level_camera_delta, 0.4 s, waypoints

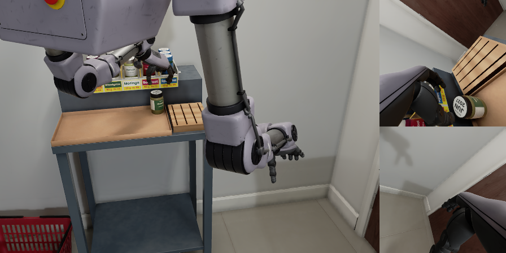R 284 624 923, 27 96 5, 55 -20 81, 96, tips 15 -12 123, 26 105 124, 5 106 125, -16 106 122, -40 102 103. L -128 448 1278, -11 92 39, -96 1 -29, 56, tips 15 -11 125, 24 -82 125, 5 -82 126, -11 -40 66, -27 -38 59. Base. Camera 1365, -1 45 89, 100 2 0

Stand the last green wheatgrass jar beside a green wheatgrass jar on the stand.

R500500500 L486520498503504501499t500500500i500500500m500500500r500500500l500500499 B500500500
